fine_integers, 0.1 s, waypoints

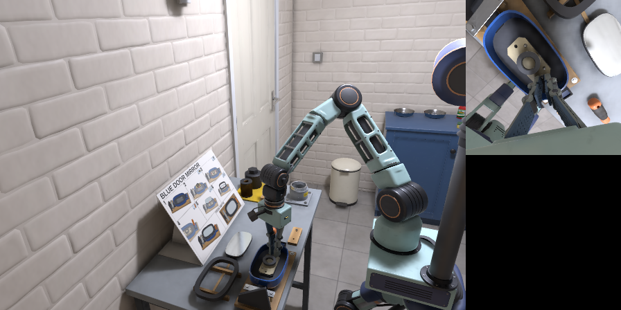R 390 146 868, 0 1 -100, 93 -38 0, 8. Base. Camera 107 967 1601, 42 -82 -40, -90 -43 -6
38991,14574,86780,-26020,-17470,-54,774,0,0,0

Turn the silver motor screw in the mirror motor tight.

38574,14794,86791,-29456,-10941,19,1290,0,1,0
